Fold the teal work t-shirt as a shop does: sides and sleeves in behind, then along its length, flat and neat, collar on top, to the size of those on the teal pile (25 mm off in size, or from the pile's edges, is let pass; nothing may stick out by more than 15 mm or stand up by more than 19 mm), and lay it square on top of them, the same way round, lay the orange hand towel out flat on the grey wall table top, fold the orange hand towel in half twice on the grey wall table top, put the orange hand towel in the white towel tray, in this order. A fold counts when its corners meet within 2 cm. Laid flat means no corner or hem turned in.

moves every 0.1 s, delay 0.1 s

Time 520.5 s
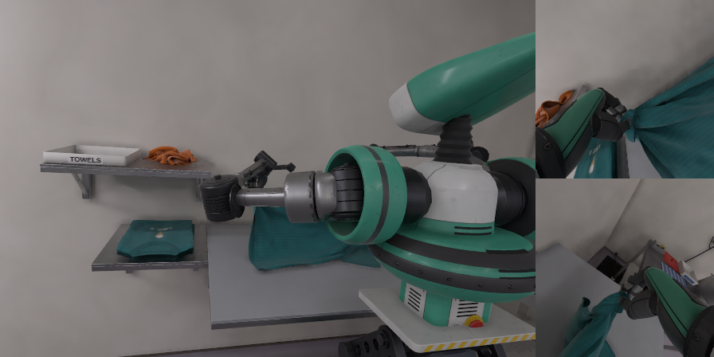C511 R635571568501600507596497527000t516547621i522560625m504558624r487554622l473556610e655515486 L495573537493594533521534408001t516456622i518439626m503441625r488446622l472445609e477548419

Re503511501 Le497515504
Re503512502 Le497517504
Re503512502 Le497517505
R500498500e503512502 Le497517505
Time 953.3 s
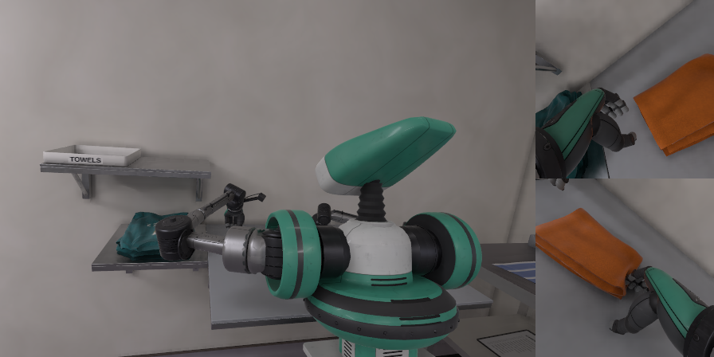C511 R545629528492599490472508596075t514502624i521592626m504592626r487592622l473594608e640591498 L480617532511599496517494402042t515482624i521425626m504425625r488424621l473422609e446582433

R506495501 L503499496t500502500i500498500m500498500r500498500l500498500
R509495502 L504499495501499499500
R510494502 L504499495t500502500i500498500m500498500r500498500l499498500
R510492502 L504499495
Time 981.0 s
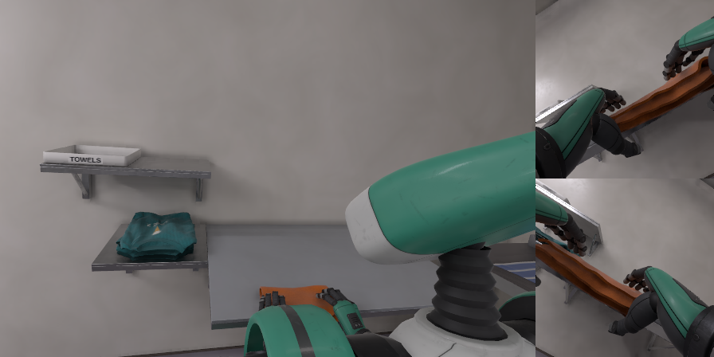C511 R554636446461549578483413546081t515499624i521594626m504595625r487595621l473593608e658612383 L518638437502549587505587451081t515502624i521406625m504405625r488404622l472404606e450611338

R501496499t500504500i500496500m500495500r500495500 L500497498i500504500m500501500r500505500l500504502
R501495498t500504500r500494500l500497501 L500496498t500488501i500508501m500504500r500508500l501507503
R501495497t500505500i500496500m500495500r500494500l500496501 L500495497t500495500m500505500r500504500l501507502
R501495497t500505500i500494500m500495500r500494500l500494501 L500494497t500496500i500506500m500508500r500505500
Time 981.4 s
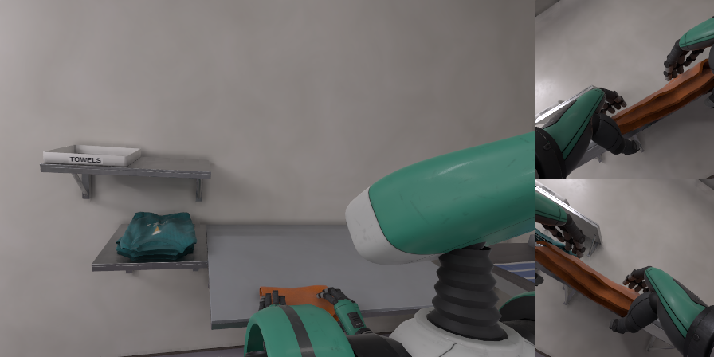C511 R554634446461549578483413546072t515504624i521591626m504590625r487590621l472591609e658611383 L518636436502549587505587451069t515494625i521412625m504408625r488411622l472409609e450610338

R501495498t500504500i500496500m500495500r500494500l500494500 L500494497t500498500i500504500r500505500l500505500
R501494498499500499500t500506500i500494500m500493500r500495500l500495500 L500494498499500500500t500494500i500504500m500507501r500507500l499505500
R501494498498500499500t500504500i500491500r500495500l500496500 L500494498498500499500t500491500i500505500m500505500l499505500
R500494498497500499500t500506500i500494500m500493500r500495500l500495500 L500494498497500499500t500495500i500505500m500507500r500507500l500505500
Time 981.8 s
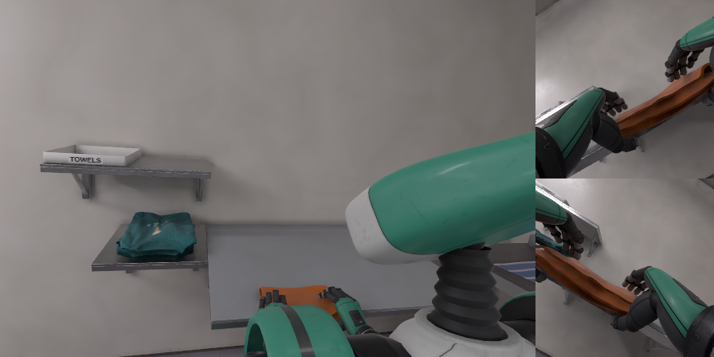C511 R554632445461550577482414547060t515510625i521585626m504584625r487583621l472583609e659611383 L518634435502550586505586450057t515489625i521418626m504416625r488417622l473416609e449610337

R500494498496500499500t500510500i500491500m500495500r500495500l500495500 L500494498497500500500t500497500i500505500l500505500
R500494498496500499500t500511500i500495500m500493500r500493500l500496500 L500493499496500500500t500495500i500505500m500507500r500507500l500505500
R501494499496500499500t500510500i500494500m500495500r500495500l500495500 L500494499496500499500t500491500i500505500r500505500l500505500e496492502
R501494499496500499500t500504500i500494500m500493500r500494500l500495500 L501494498496501499500t500489500i500506500m500507500r500505500l500505500
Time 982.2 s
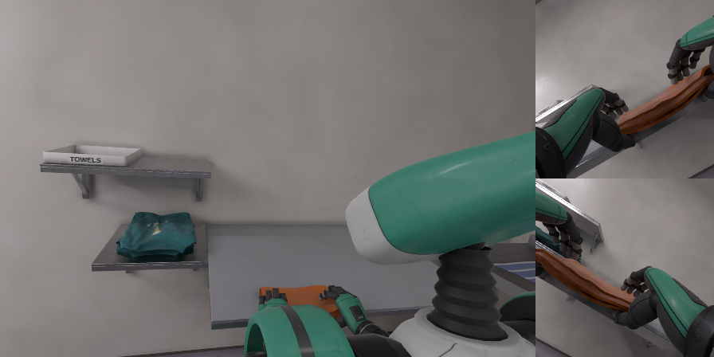C511 R554630444462555575481416552041t515520625i521575626m504576625r487576621l472578609e660609383 L518632434502554584506584446044t515483625i521424626m505424625r488424622l472422609e448608336

R501494499496500499500t500503500i500494500m500495500r500495500l500495500 L500495498496500499500t500496500i500506500r500505500l500505500
R500495498496500499500t500504500i500494500m500495500l500495500 L500495498496500499500t500496500i500506500m499505500r500505500l500505500
R500496499496500499500i500494500m500495500r500496500l500495500 L500495499496500500500t500495500i500506500m499505500r500505500l500505500
R500496499496500499500t500505500m500495500r500496500l500495500 L500496499496500500500i500505500m500505500r500505500l500505500
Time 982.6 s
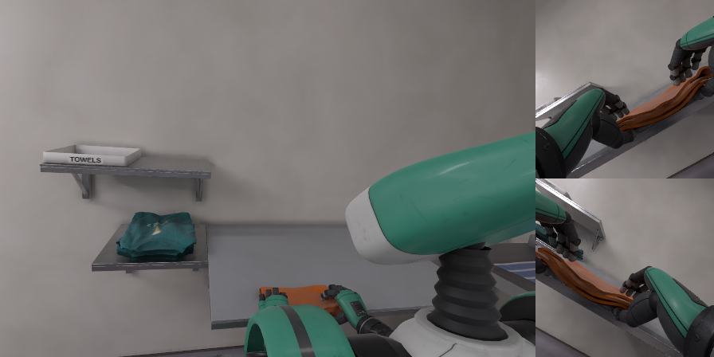C511 R555628443463559572480420556030t515525625i521568626m504570625r487570621l472571609e661607384 L518630433503559581507580441030t515476625i521431626m504430625r488430622l473428609e447606337

Rt500504499i500497499m500498499r500492500l500493500 Lt500496499m500501500r500506500l500506500
Rt500511497i500494498m500497499r500492500l500493500 Lt501491497i500506498m500503499r500507500l500507500
Rt499501500i500500499m500499500r500499500l500501500 Lt500500499i501500500m500502500r499500500l500501500
Rt500501500i500499500r500498500l500499500 L500499500t500502500i500499500m500502500r500498500l500498500
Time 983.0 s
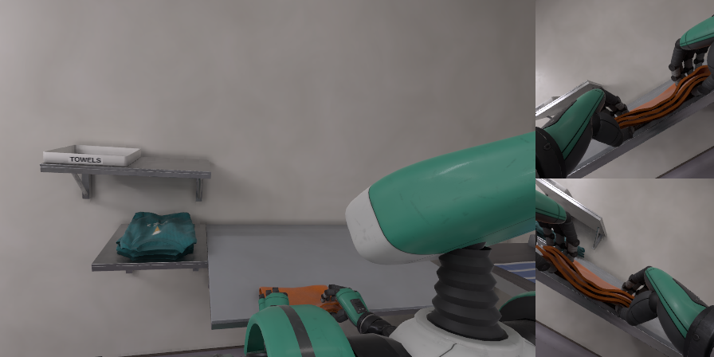C511 R555628443463562570479422558017t516532623i521562624m504565625r487562621l472563609e662606384 L518630433503561579507579439017t516468623i521437625m504434625r488438622l473436609e446605337

Rt500502500i500499500m500499500r500498500l500498500 Lt499502500i500500501m500499500r500501500l500501500
Rt500506498i500496499m500498499 Lt500495499i500504499m500500499r500504500l500504500
Rt500505499i500497500r500497500 Lt500493499
Rt500501500m500499500l500498500 Lt500495499i500503499m500501500
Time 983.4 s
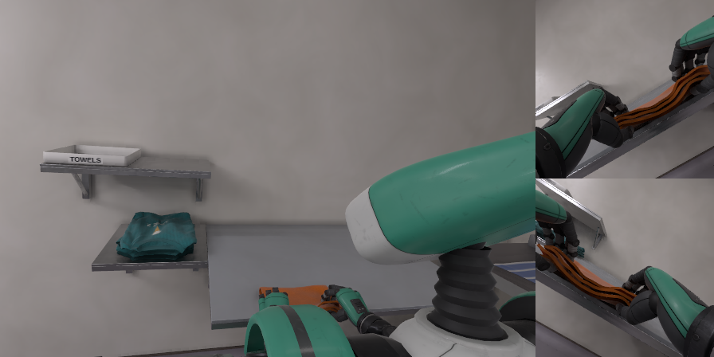C511 R555628443463562570479421558014t516534623i521561624m504564625r487560621l472562609e662606384 L518630433503561579507579439017t515468623i521438625m504435624r487438622l473437609e446604337

Rt500499501i500500501 Lt500498500r500501500
Rr500499500 Lr500501500
R500499500499500500500t500503499i500498499m500499500r500498500l501499500 L500500500499500500500t500496499i500503499m500502500l500501500
R501499500498500500500t500503499i500497499m500498500l501499500 L500500500498500500500t500492498i500505499m500503500r500501500
Rt500507498i500495499m500497500 L500499500498500499500t501485495i499509497m500505499r500501500
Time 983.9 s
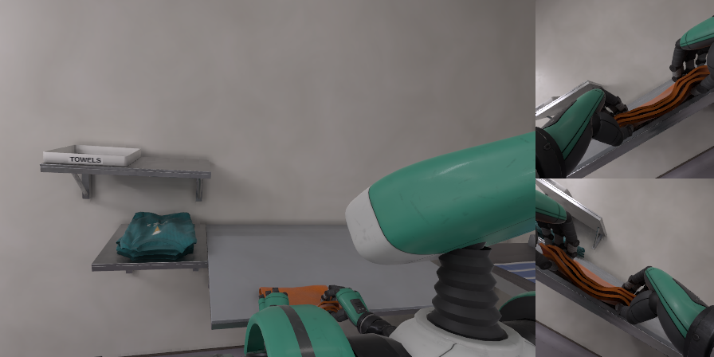C511 R555628443463562570479422559015t516532624i521561625m504564625r487559622l472560609e662606384 L518630433503562579507578438014t516466623i521439625m504436625r487440622l473438609e446604337

R501499500498500500500t501512496i500493498m500496499l500499500e501495502 L500499500498500499500t502480492i499512496m500506498r500502500l500501500
R500499499t502521492i499488496m500494498 L500499499t503475489i499515494m500507497l500502500
R500500499499500500500t503528488i499485494m500492497r500499500l500499500 L500500499499500500500t503475488i499516494m501507497r500502500
Ri499485494 L500500499499500500500t503475488
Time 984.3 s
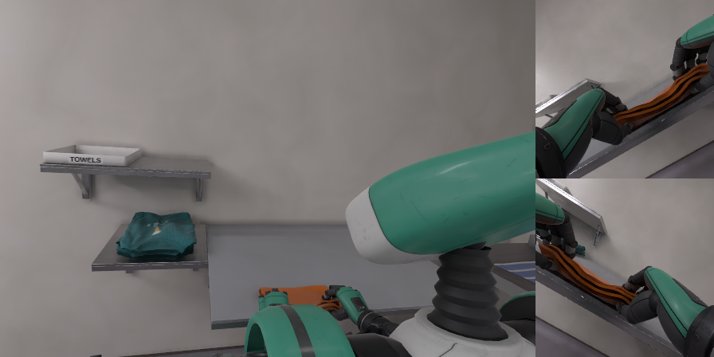C511 R555627443463563568479423561009t516536623i521559625m504561625r487558622l473559609e662605384 L518630433504564577508577436007t516461622i521440624m504439624r487441622l473440609e446604337

R500500500499500500500r500498500l500499500 Li500517494m501507497r500502500l500501500
Ri499485495r500497500l500498500 Lt503476489
Rt502523490 Lm500507498r500502499l500501500
Rt503527488i499483494m501492497 Lt502475488m500508497l500501500
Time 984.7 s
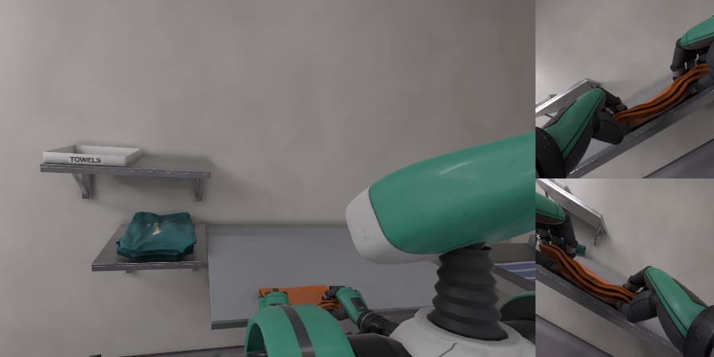C511 R555628443463564567479424561007t516538623i521559625m504560624r487557622l473558609e662605384 L518630433504564577508576436006t517461622i522440625m505439624r487443622l473441609e446604337

Rt503529486i499482493m501491497r501498499l500499500 Lt502474487i498518493m500509497r500502499l500501500
R501500499l500499500 L500500499l500501500
Rt503529486i499481493r500497499l500498500
Ll500501500
Rm500491496 Li498519493r501502500
Rt503531485i499481492l500499500
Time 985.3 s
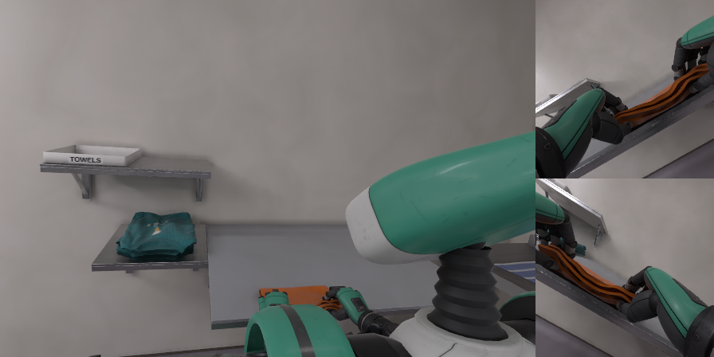C511 R555628443463564567479424561006t516537623i521558625m504559625r487555622l473555609e662605384 L518630433504564577508576436006t517461622i522441625m504440624r487444622l473443609e446604337

Rr501497500 Lt503473487
Rm501491496 Lm500509497r500502500l500501500
Ri500480492m501490496
R500499500 Lt503472487
Li501520492
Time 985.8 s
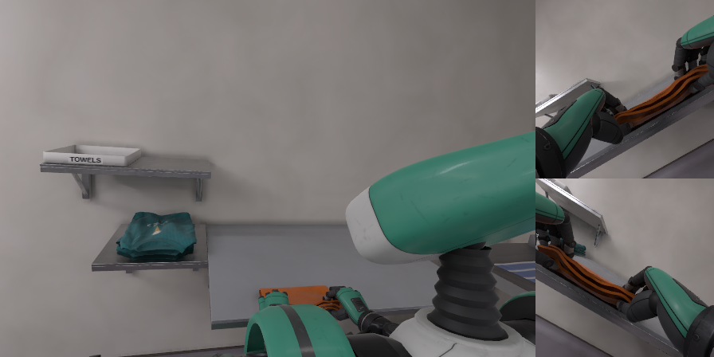C511 R555628443463564567479424561006t516537623i521558626m504559625r487554622l472554609e662605384 L518630433504564577508576436005t516461623i519441625m504441625r488445622l473444609e446604337

Rl500499500 Lr500502499l500501500
Rt502532485 L499499500t503471486m501509496
R500499500 L499498500t502471486m501510496
R500497500 L500496500
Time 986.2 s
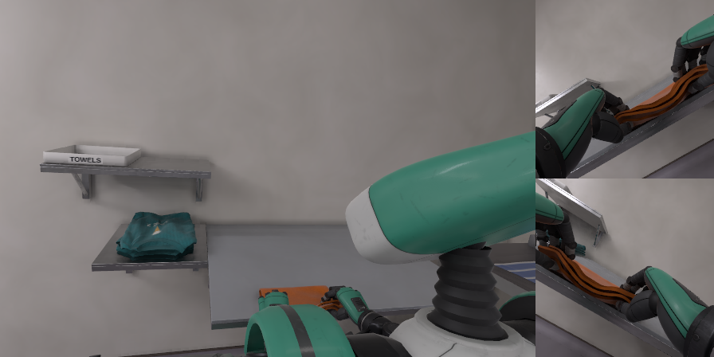C511 R555628443463564567479424561006t518537624i524557626m505559625r487554622l472553609e662605384 L518630433504564576508576436005t518461623i524441626m504440625r487446622l473445609e446604337

R499494501r500497499 L500494501r500502500
R499491502500500499500m500489495 L500491502l500501500
R499488503 L499488503
R499486503 L499486503
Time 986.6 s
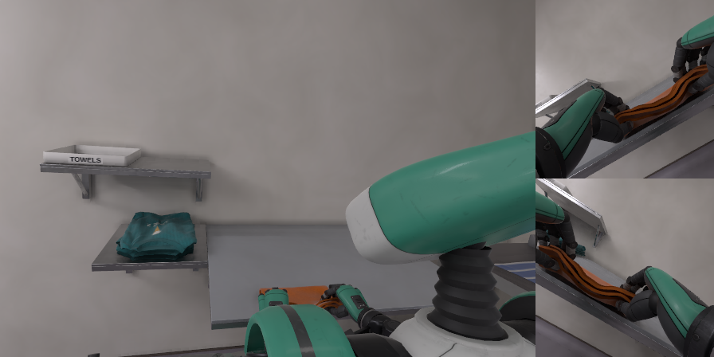C511 R555626443464564567479424561006t518537624i524558626m505559625r487553622l472553609e662604385 L518628433504564576508576436005t518461623i524441626m504440625r487447622l473445609e446603337

R499486504t502532484 L499485503
R499485505 L499485504
R499485505 L499485505
R499485505 L499485506
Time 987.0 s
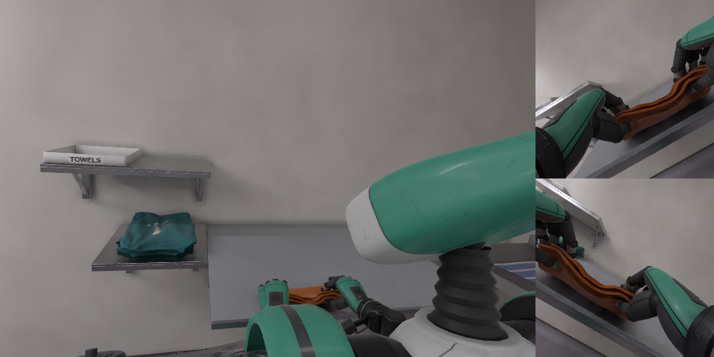C511 R554620445464565567479424561006t518537624i524558626m505559625r487553622l472553609e662602386 L517622435504564576508576436005t518461623i524441626m504440625r487447622l473446609e445601338

R499486506 L499486506
R499486506e500492505 L499486506
R499488506 L499488505
R499490505 L499490504e499493504
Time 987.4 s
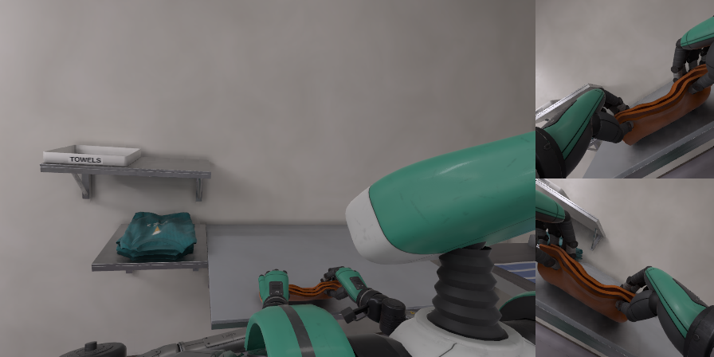C511 R554615447464565567479424562006t518537624i524558626m505559625r487553622l472553609e661600388 L517617437504564576508576436005t518461623i524441626m504440626r487447622l473446609e445599339

R499493503 L499493503
R499496501 L499496502
R500498500
R500499500 L500499500
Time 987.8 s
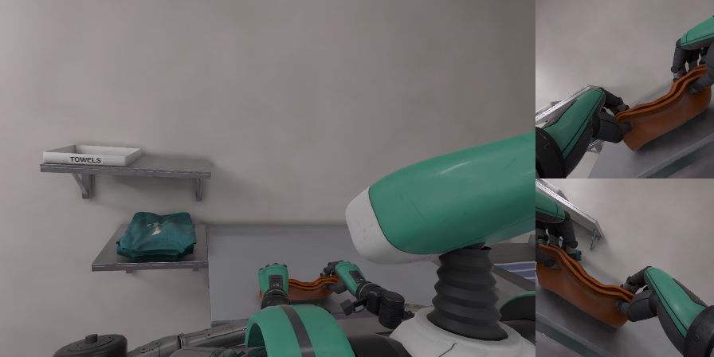C511 R553612449464565567479424562006t518537624i524558626m505559626r487553622l472553609e661599389 L516614439504564576508576436005t518461623i524441626m504440626r487447622l473446609e445597340

hold
hold
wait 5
R500498501 L500497501
R500495502 L499495503
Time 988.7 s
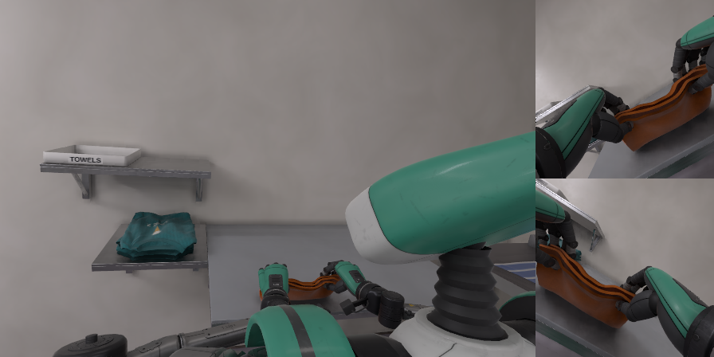C511 R553612449464565567479424562006t518537624i524558626m505559626r487553622l472553609e661599389 L516614439504564576508576436005t518461623i524441626m504440626r487447622l473446609e445597340

R499490505 L499490505500500501500
R498486508 L499486508
R498481510 L499481510
R498477511 L498477511
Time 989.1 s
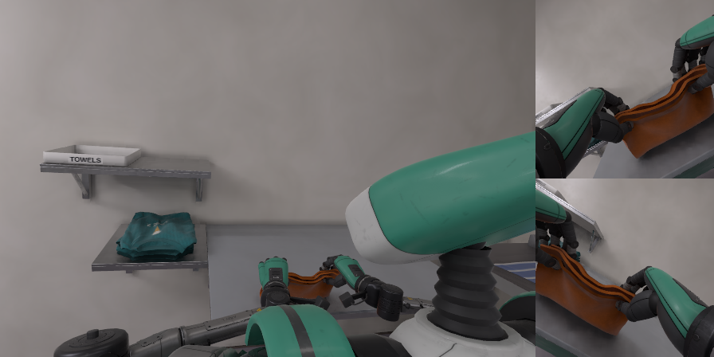C511 R553607451464565567479424561006t518537624i524558626m505559626r487553622l472553609e660598390 L516609442503564576508576435005t518461623i524441626m504440626r487447622l473446609e445596341

R499474510 L498474509
R499472509e498486507 L498472508
R499472507e499485507 L499472506
R499471506 L499471505e499485507
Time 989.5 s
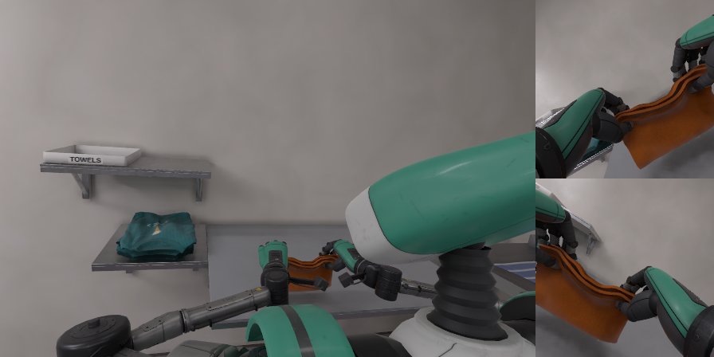C511 R552597455464565567479424561006t518537624i524558626m505559626r487552622l472553609e659594392 L515599445503565576507576435005t518461623i524441626m504440626r487447622l473446609e445593344

R499471505 L499471504
R499470504 L499470504
R499470502500499500500 L500470502
R499471501499499500500 L500470501499500500500
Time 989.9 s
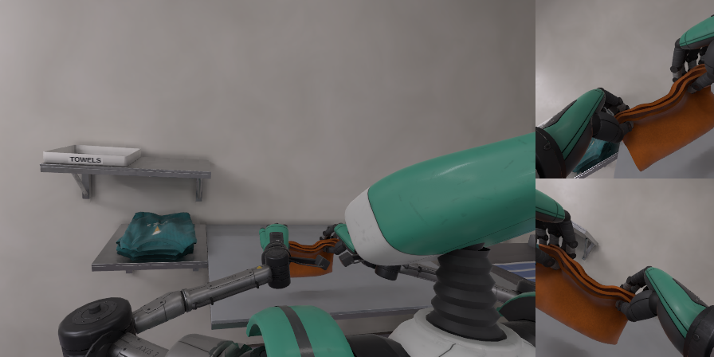C511 R552586457464565567479424562006t518537624i524558626m505559626r487552622l472553609e658589395 L515588447503565576508576435005t518461623i524441626m504440626r487447622l473446609e445588347

R500471500e498485504 L500471500
R500470500e497484504 L500471500
R500471500e497485504 L500471499
R500472500 L500472499
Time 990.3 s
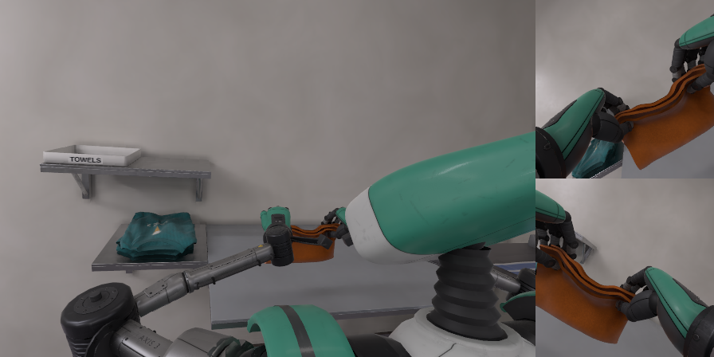C511 R551574457463565566478425562006t518537624i524558626m505559626r487552622l472553609e657583396 L515576448503565576508575435005t518461623i524441626m504440626r487447622l473446609e445583349

R500477500 L500477500
R500480500 L500481500
R500487500 L500486500
R500491500499500500500 L500491499
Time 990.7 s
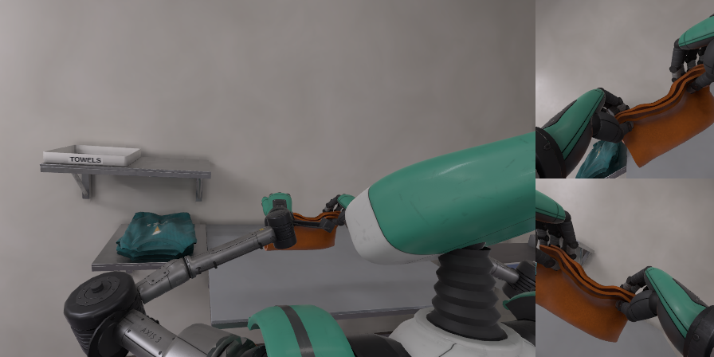C511 R551565457464565566478425562006t518537624i524558626m505559626r487552622l472553609e656579398 L515567448503565576508575435005t518461623i524441626m504440626r487447622l473446609e446579350

L500496500500500500500e500494500
Le499495499
L500499500
hold
